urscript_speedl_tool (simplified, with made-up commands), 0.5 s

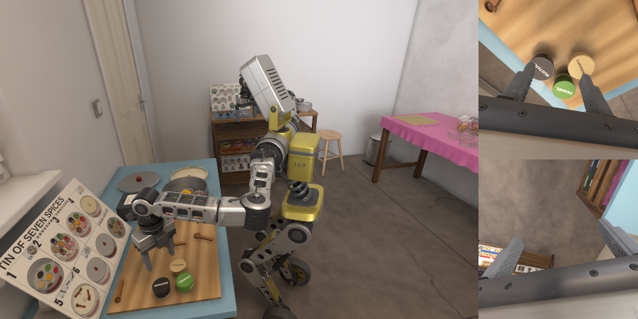R 27 430 1467, 0 100 0, -81 0 -59, 110. L -259 591 555, 0 100 1, 67 -1 74, 66. Base. Camera 1508, -2 43 90, 100 4 0

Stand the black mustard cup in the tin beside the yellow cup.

right: speedl(in_tool([0.000, 0.000, 0.000, 0.00, 0.00, 0.00]), a=5)
right: rq_move(0)
left: speedl(in_tool([-0.046, -0.046, 0.002, 0.00, 0.00, 0.00]), a=5)
left: rq_move(102)
set_base([0.000, 0.000, 0.000])
